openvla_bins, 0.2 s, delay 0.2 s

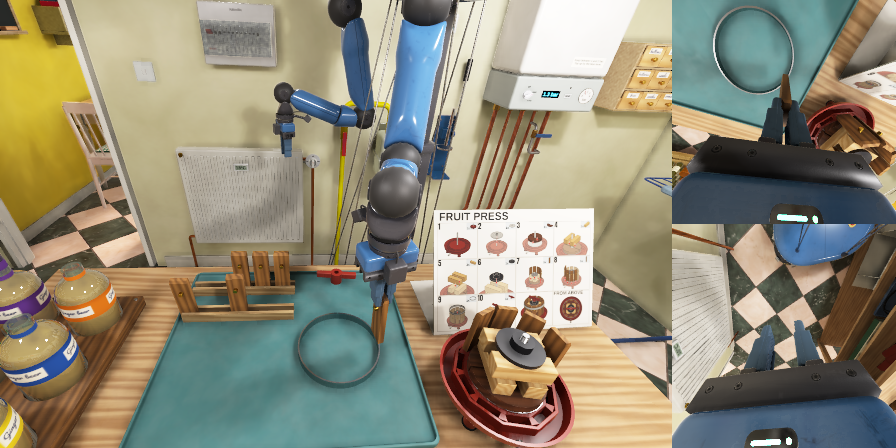R -200 -289 1265, -4 85 53, 41 50 -76, 30. L 86 135 588, 0 81 59, 96 -17 24, 11. Base. Camera 617, 5 -85 -53

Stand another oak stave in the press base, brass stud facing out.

128 128 128 128 128 128 81 168 134 120 128 168 151 0 128 128 128
